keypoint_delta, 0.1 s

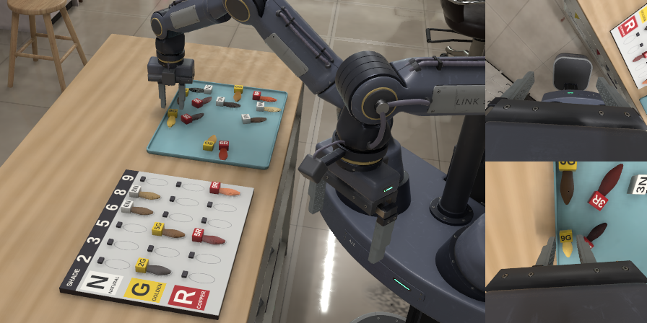R -151 865 1413, 0 100 0, 100 0 -7, 36. L 163 595 656, 0 100 0, -59 0 81, 110. Camera 1748, 2 59 80, 100 -3 0

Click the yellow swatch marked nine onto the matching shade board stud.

R500513500500500499500500499
